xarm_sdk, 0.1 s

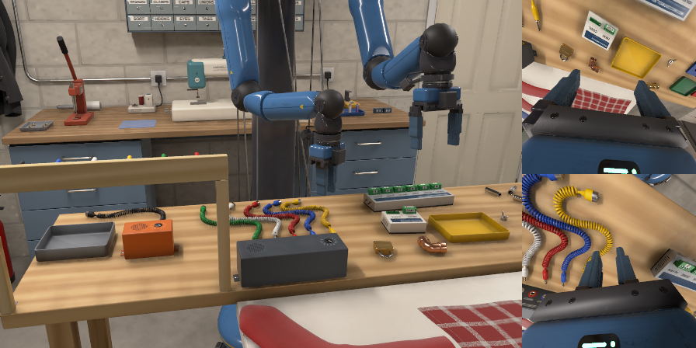R 452 -71 68, 4 0 -100, -44 90 -2, 26. L 628 109 226, 14 0 -99, 0 100 0, 94. Base. Camera 1419 -595 498, -89 31 -34, 33 94 0
right.set_servo_cartesian([452.2, -70.6, 68.3, -178.7, 2.1, -154.1])
right.set_gripper_position(239)
left.set_servo_cartesian([627.8, 109.1, 226.5, 179.9, 8.1, 180.0])
left.set_gripper_position(850)
base.move(0.0, 0.0, 0.0)

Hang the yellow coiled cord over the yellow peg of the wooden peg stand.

right.set_servo_cartesian([441.5, -75.4, 42.0, -179.7, 1.0, -145.6])
left.set_servo_cartesian([627.6, 109.1, 226.5, 179.9, 8.1, 180.0])
